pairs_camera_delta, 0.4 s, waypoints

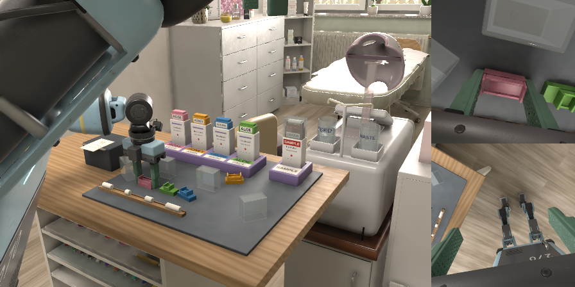R 56 -171 501, 4 93 37, 17 36 -92, 110. L -187 103 1143, 4 93 37, 83 18 -53, 49. Base. Camera 534, -4 -93 -37

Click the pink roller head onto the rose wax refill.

L: position x=+23 y=-143 z=+32 rotation rx=-0.1 ry=+0.1 rz=-0.1 grip=-10 | base forward=+0 left=+0 turn_left=+0.0
